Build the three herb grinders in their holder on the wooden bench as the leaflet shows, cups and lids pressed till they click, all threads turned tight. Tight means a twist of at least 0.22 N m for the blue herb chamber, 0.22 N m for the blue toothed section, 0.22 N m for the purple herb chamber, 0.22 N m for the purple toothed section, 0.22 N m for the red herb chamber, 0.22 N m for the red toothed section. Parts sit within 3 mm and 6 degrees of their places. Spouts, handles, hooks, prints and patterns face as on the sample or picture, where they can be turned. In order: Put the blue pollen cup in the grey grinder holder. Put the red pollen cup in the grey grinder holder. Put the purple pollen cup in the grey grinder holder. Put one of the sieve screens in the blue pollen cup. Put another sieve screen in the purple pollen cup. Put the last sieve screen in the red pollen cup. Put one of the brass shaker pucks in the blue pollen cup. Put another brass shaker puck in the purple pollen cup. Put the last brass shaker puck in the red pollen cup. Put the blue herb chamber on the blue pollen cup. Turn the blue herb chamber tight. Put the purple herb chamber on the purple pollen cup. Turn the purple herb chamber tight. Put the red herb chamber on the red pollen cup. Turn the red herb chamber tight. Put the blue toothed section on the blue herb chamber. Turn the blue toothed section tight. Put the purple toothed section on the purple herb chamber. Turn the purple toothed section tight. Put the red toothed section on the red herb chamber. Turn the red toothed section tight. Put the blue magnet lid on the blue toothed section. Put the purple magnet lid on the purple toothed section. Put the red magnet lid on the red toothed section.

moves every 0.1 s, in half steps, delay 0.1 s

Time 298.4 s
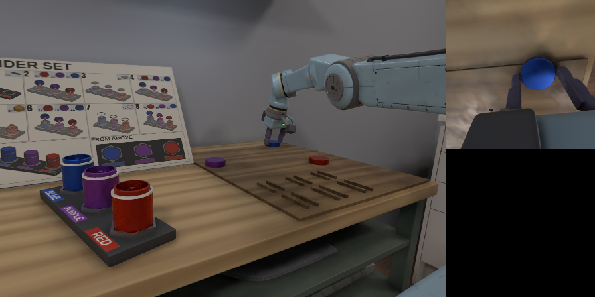C512 R536546497483596522580500561052e568497407

R500498500500500500490
R500502500500500500490
R500498500500500500490
hold
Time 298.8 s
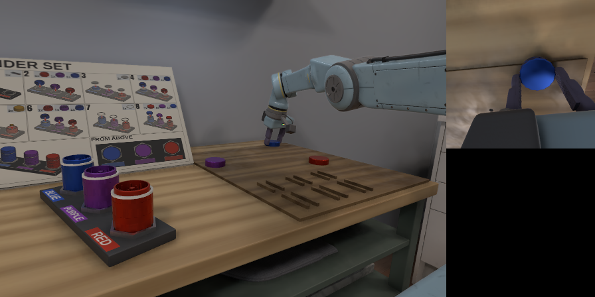C512 R536546497483596522579500561050e568497407

hold
hold
R493482495500502500500
R484464487500504500500
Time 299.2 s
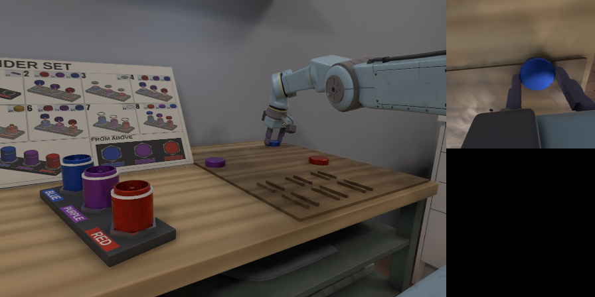C512 R536546497483596522580500561050e568497407

R473462472500504500500
R466482465500506500500
R463488460500508500500
R461486458500508500500e457438467
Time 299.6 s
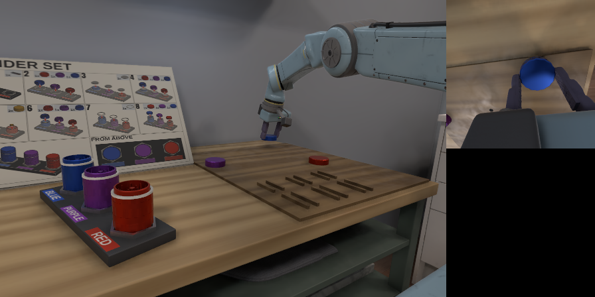C512 R531540492484596522582500558050e562478403

R446486443500512498500e446432455
R427482423500516498500e436424443
R416476410500516500500
R416478410498518500500
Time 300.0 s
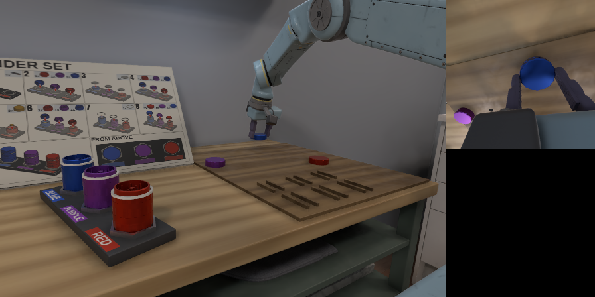C512 R520537479486596524587500550050e551463393

R417482413498518498500
R415480412500518498500
R416480410500518500500
R418478411500516500500
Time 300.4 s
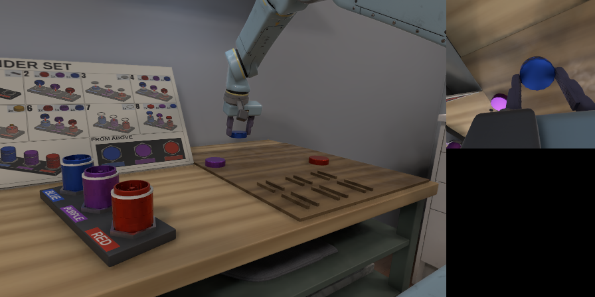C512 R502532459490596526593500537050e537452378

R419480413498516500500
R416480410498518500500
R415480412500518500500
R416478410500518500500
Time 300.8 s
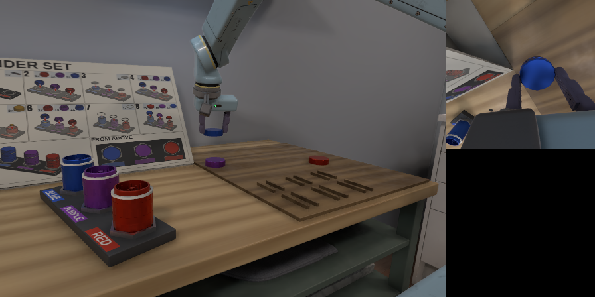C512 R484528440493596527597500525050e525447362

R419480413500518498500
R417480413500518498500
R416480410500518500500e454518432
R417480413500518500500e460522435
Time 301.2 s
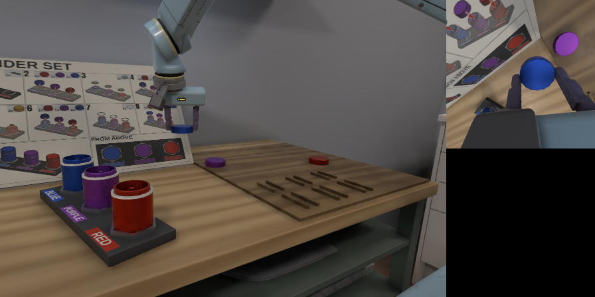C512 R466523420497596528599500511050e515448346

R417482413498516500500e466526444
R419480413498516500500e469530451
R419480413500518500500
R419482413500518500500
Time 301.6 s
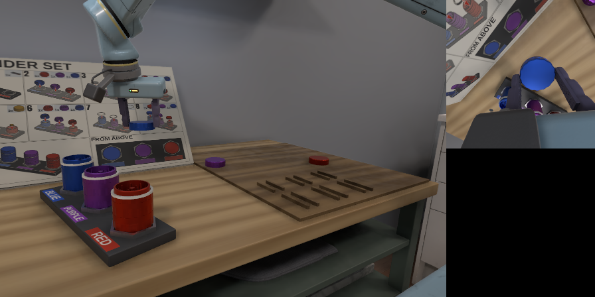C512 R449519401501596528600500498050e507453334

R424498418500516500500
R429516425500514500500
R451532448500510500500
R478542475
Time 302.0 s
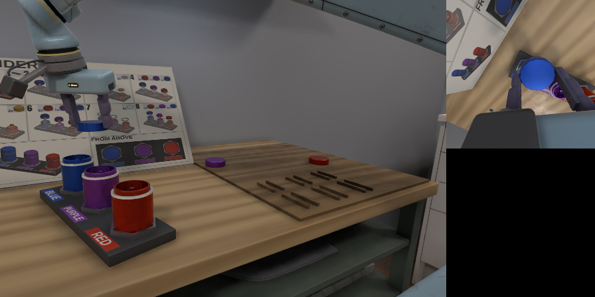C512 R432518382505596528599500485050e500465328

R495530495500502502500
hold
hold
hold
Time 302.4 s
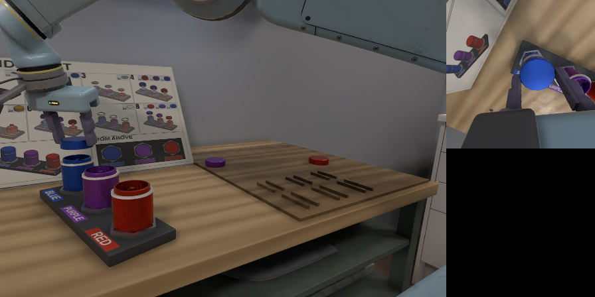C512 R429524379505596528598500482050e498469327

R500510500
R498518498
R498520498
R500516500
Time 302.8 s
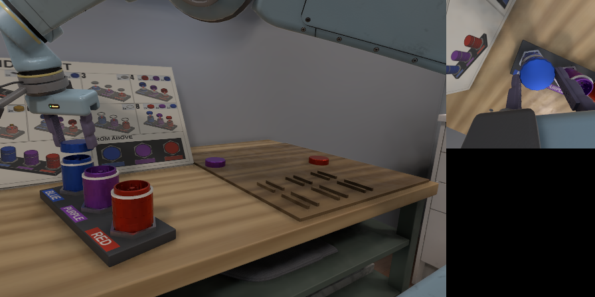C512 R429526379505596528598500482050e498470327

R500514500
R500512500
R500508500
hold
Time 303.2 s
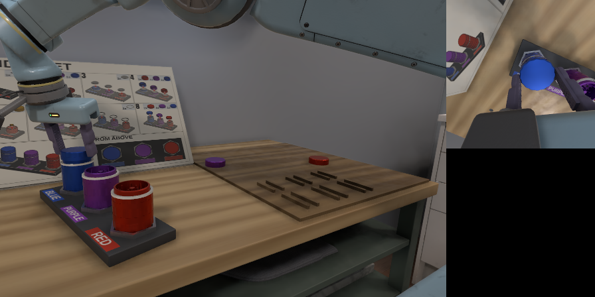C512 R429529378505596528598500482050e498471327

hold
hold
R500500500
R500504500
R500508500
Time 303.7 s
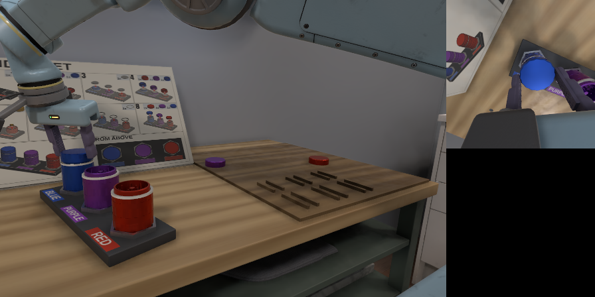C512 R429530378505596528598500482050e498472327

R500512500
R500516500
R500520500
R502522500
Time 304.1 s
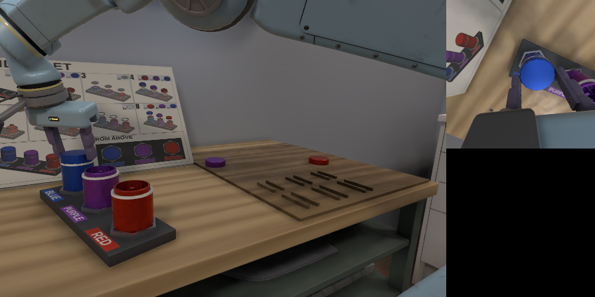C512 R429530378505596528598500483050e497472327

R500502502500500500500
hold
hold
hold
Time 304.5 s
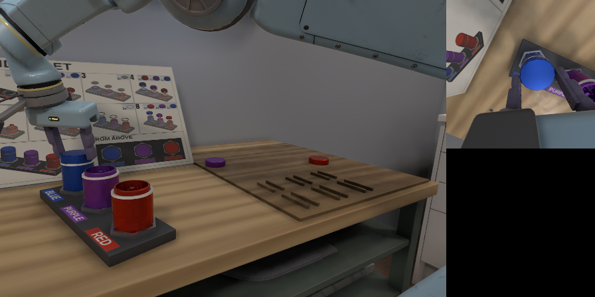C512 R429530378505596528598500483050e497472327

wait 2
R498502502500500500510
R498502502500500500509
R498502502
hold
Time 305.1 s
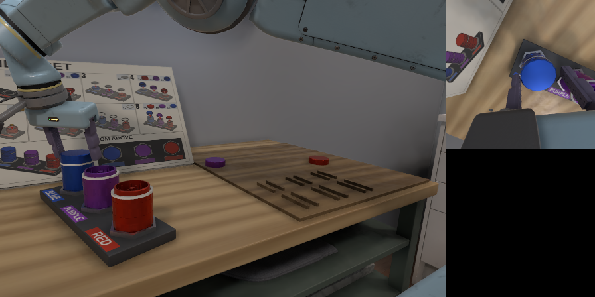C512 R429530379505596528598500482059e497472327

hold
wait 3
R500480500
R504460503498500500503
R519440518496498501500
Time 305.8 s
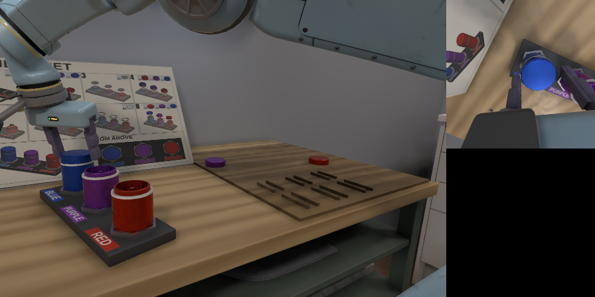C512 R428529378505596528598500482059e497472327

R538440536494494501500
R559468552492492500500
R573508563490492498500
R582528573490490498500
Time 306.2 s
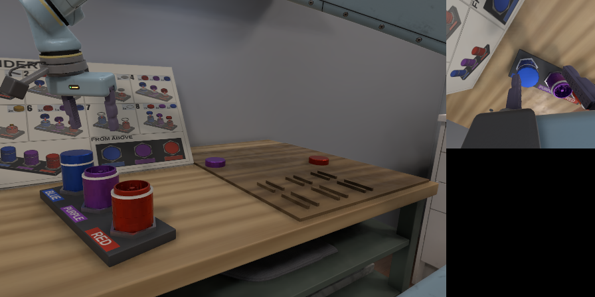C512 R436518385503597524599500486062e502461330

R582530571490490500500
R584530571490490500500
R582530571488490500500
R584532571488490500500
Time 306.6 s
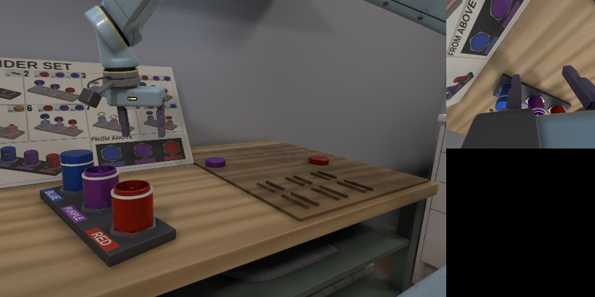C512 R454525402502599517600499494062e508453339

R582530571489492502500
R580530569489492502500e531500561
R584530571490490500500
R578530568490490500500
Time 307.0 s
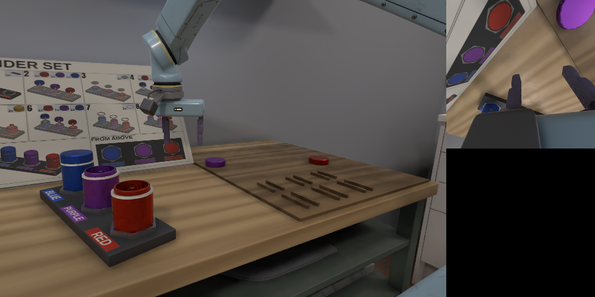C512 R471532417501600508600499501062e516452353

R573528563489492502500
R556520548492494500500
R537514532496496501500
R516506513
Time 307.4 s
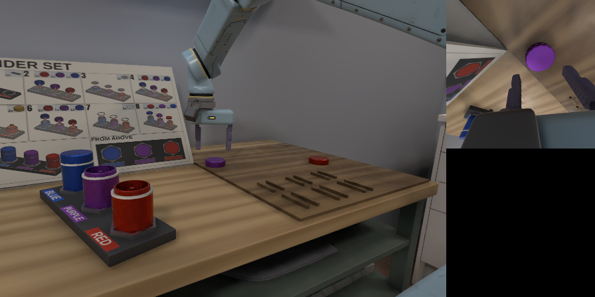C512 R487537431500600501600500507062e523454366

hold
R500500500
hold
R500502500
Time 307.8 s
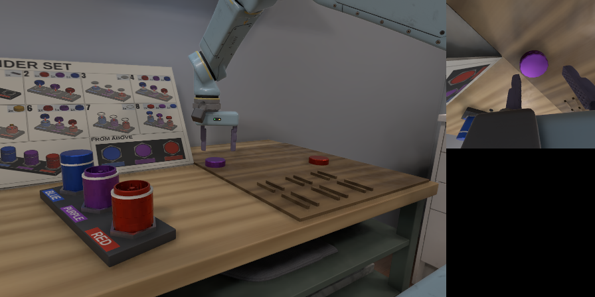C512 R489538432500600500600500508062e525455368

R496510497
R493520495
R494524497
R498522498
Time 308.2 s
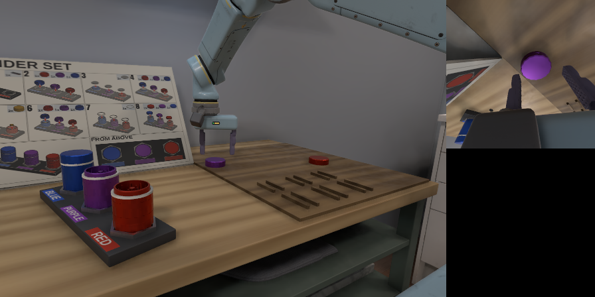C512 R488541432500600500600500508062e524456368

R500522500
R502520500
R502512500
R500504500500500500460
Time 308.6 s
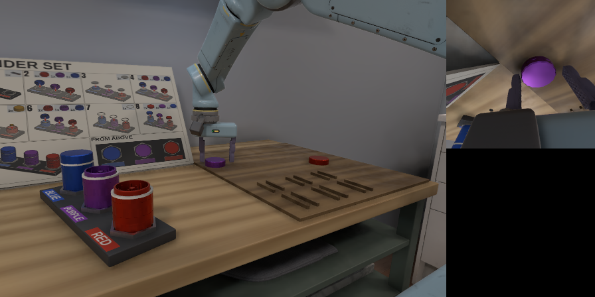C512 R488546432500600500600500508062e523458369

R500500500500500500460
R502500500500500500460
R502498500500500500460
R500500500500500500490
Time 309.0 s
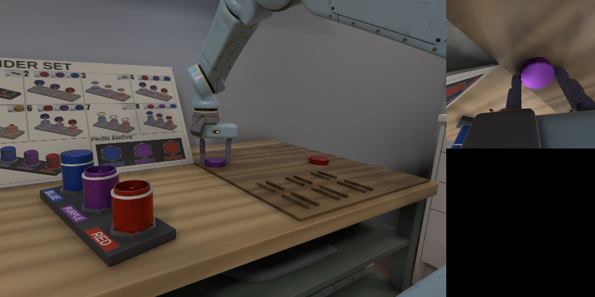C512 R488546432500600500600500508051e523458369

R500500500500500500490
R500500498500500500490
hold
hold
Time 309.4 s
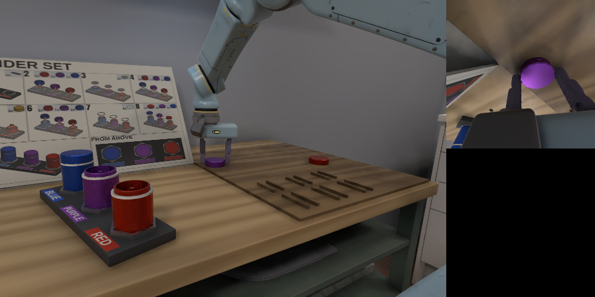C512 R488546432500600500600500508050e523458369

hold
R495480493
R487460481
R469454449500504500500
R450462421500510498500
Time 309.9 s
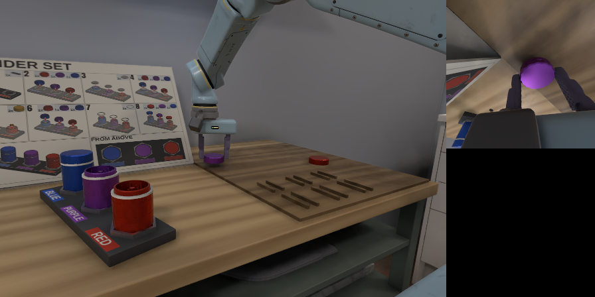C512 R487542430500600500600500508050e523455367

R439466403500512498500
R438468398500510500500
R438468398500510500500
R436466398498510500500e474480422
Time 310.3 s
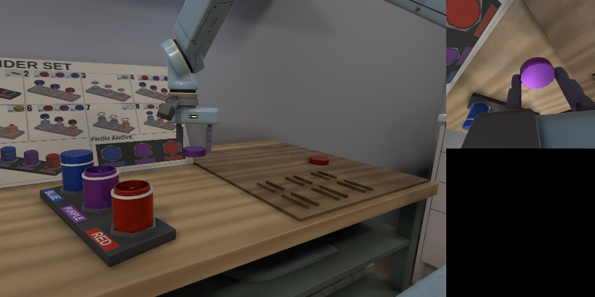C512 R475534410500600500600500500050e518447352

R436468398498510500500
R436468398500510500500
R440468401500510500500
R438468398500512500500
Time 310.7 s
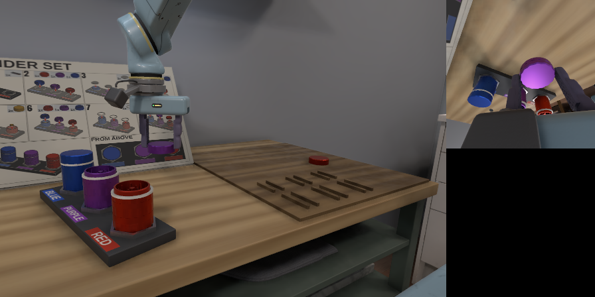C512 R462527388500600500600500493050e513443335

R440474401500512500500
R443480407500510500500
R460500435500506500500
R477518461
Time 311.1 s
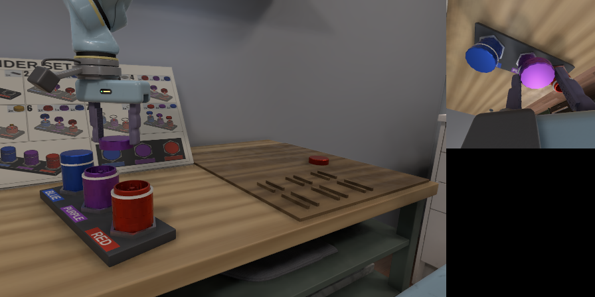C512 R450521366500600500599500484050e510443322

R491516486498502500500
R497504495
R500500500
hold
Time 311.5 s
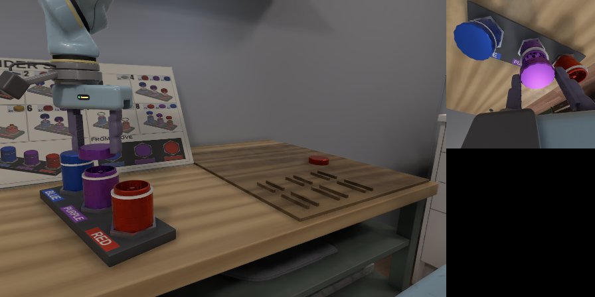C512 R446523361500600500598500482050e509445319

R500502502
R502510502
R504518503
R504520503
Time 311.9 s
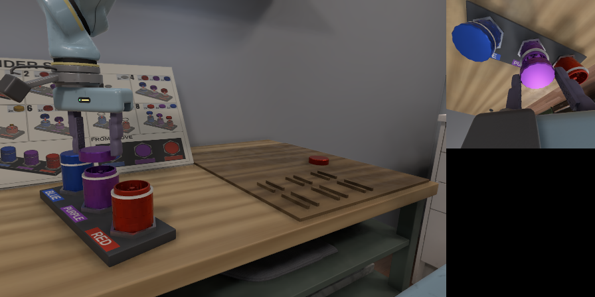C512 R447525361500600500598500482050e509445319

R502518502
R502516502
R502514500
hold
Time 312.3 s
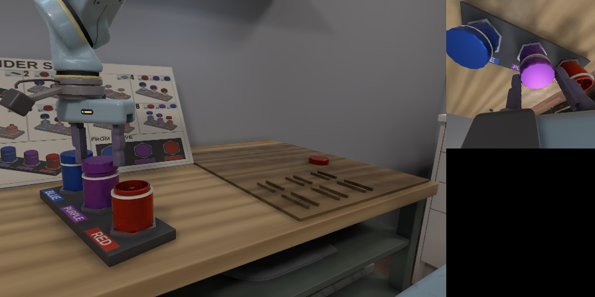C512 R447529362500600500598500482050e508446320

R500502500
hold
hold
R500500500
R500504500
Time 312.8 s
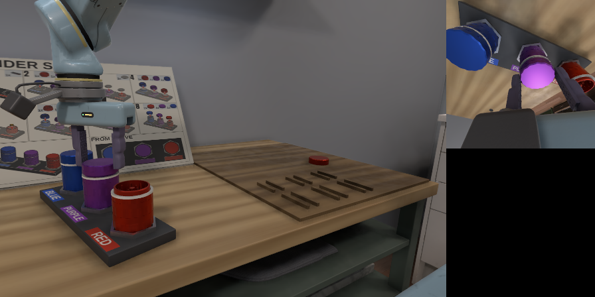C512 R447530362500600500598500482050e507447320

R500508500
R500512500
R500514500
R500520500
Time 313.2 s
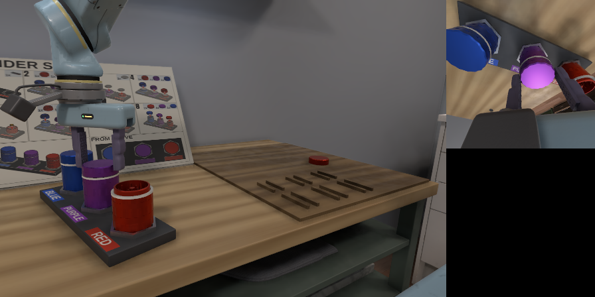C512 R447530362500600500598500482050e507447320

R502522500
R500500500
hold
hold
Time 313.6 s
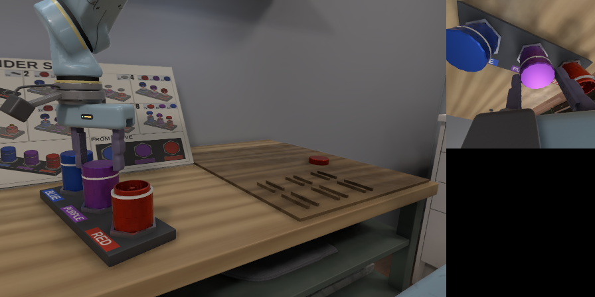C512 R447530362500600500598500482050e507447320

hold
hold
hold
R498502502500500500510
R496502501500500500509
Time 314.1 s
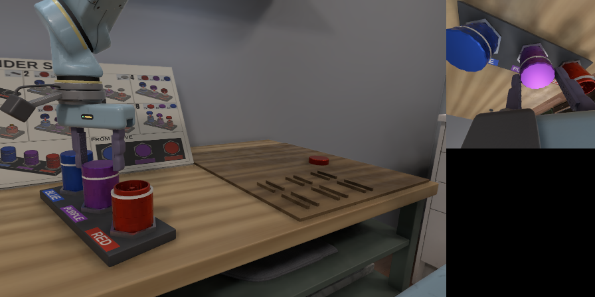C512 R447530362500600500598500482051e507447320

hold
hold
hold
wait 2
R500478500
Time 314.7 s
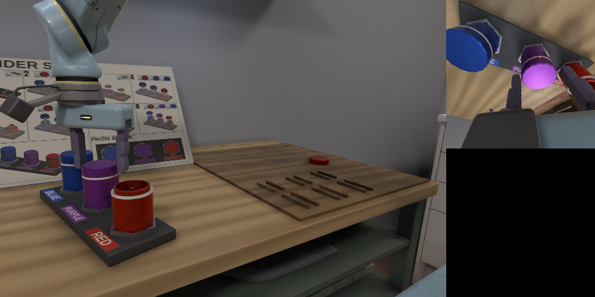C512 R446531362500600500598500482059e507448320

R502452502500500500503
R511422508500498500500
R527412519
R557438542500496500500
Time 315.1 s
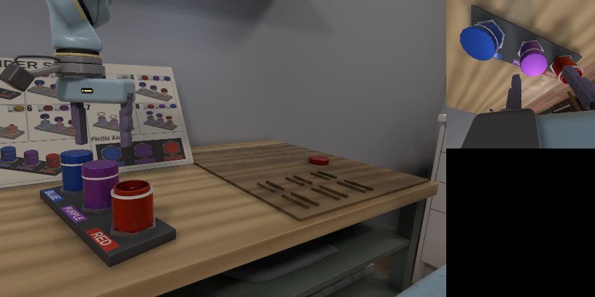C512 R448518363500600500599500483062e510443320

R584482559500494500500
R595512569500494500500
R596520570500494500500
R598524570500494498500
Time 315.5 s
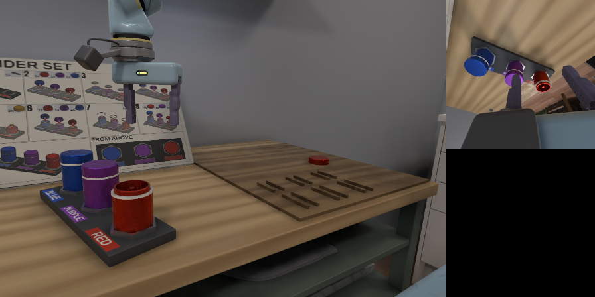C512 R466515376499600500599501487062e519433325

R597524568500494498500e529482538
R599524568500492500500e528486542
R598524570500492500500
R598522570500494500500
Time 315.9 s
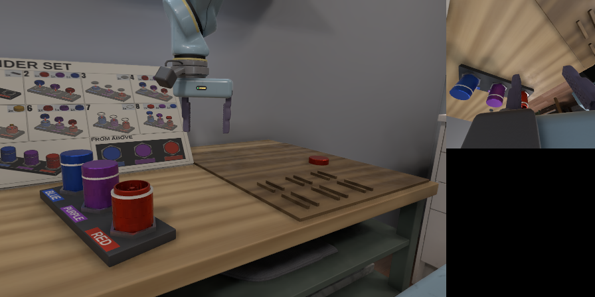C512 R487520392500600500600500492062e526428334

R596524570500494500500
R598524570500494500500
R596524570500494498500
R598524570500494498500
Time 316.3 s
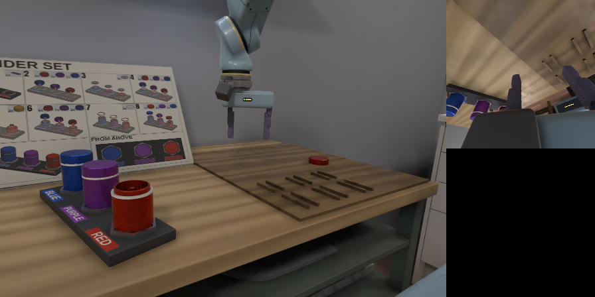C512 R508526407500600499600500497062e533427347

R600524570500494500500
R598524570500494500500
R597524568502494500500
R596524570502494500500e539520561
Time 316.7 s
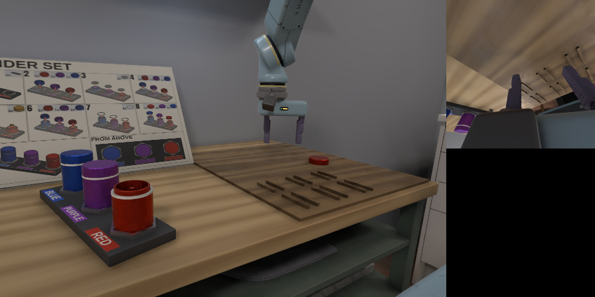C512 R529531423500600499600500502062e542429360

R597524568500494500500
R595526567500494500500
R588522562500494500500
R568516548
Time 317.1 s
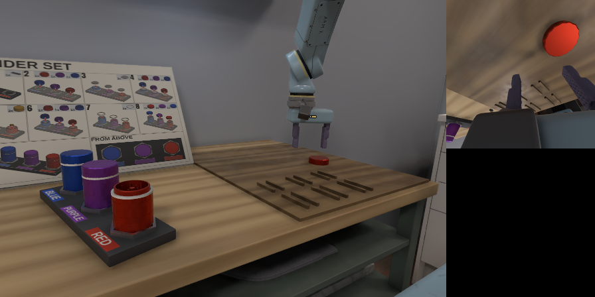C512 R549536438500600500600500507062e552434374

R544512533500498500500
R521506516
hold
hold
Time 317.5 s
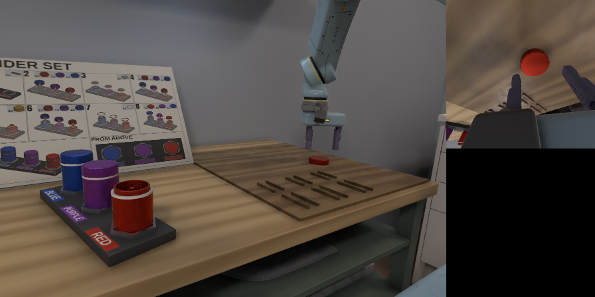C512 R558539444500600499600500509062e558438381

hold
R498510500
R496522499
R498526502
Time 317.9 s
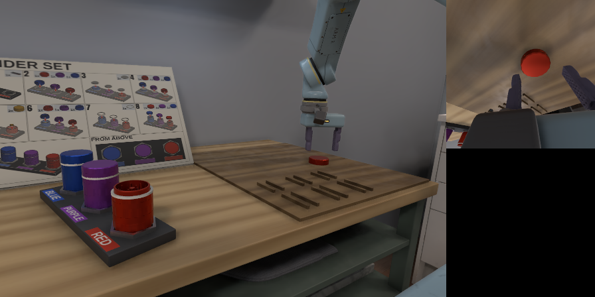C512 R557540444500600500600500509062e558438381

R500524500
R500520500
R500518500
R502512500
